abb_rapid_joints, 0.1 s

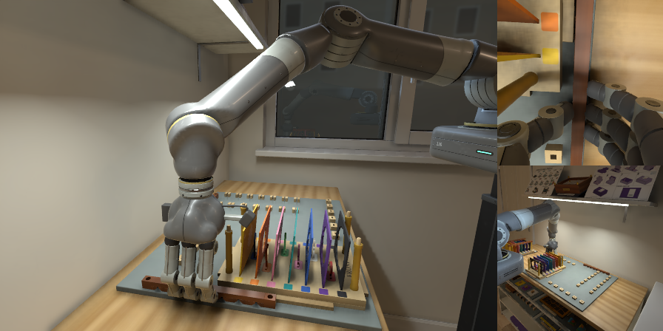R joints 8 72 40 67 -65 66 -57, 728 159 37, 0 0 -100, 24 97 0, 10, tips 0 -19 175, 30 14 178, 0 15 178, -30 14 178. Torso joints 833. Base. Camera 652 612 361, -3 -98 -21, -100 3 1
MoveAbsJ [7.8,72.1,39.7,67.2,-65.0,65.8,-56.6], vmax, fine, tool0;
g_MoveTo 10.1;
Set_thumb [0.0,-18.8,175.3];
Set_index [30.3,14.3,178.2];
Set_middle [0.0,14.6,177.8];
Set_ring [-30.3,14.4,178.2];
Set_torso [833.4];
Set_base [0.0,0.0,0.0];

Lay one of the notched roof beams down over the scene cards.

MoveAbsJ [7.9,71.4,39.8,67.5,-64.8,66.1,-56.8], vmax, fine, tool0;
g_MoveTo 0.0;
Set_thumb [0.0,4.6,164.2];
Set_index [30.3,1.0,172.8];
Set_middle [0.0,3.8,173.3];
Set_ring [-30.3,1.1,172.9];
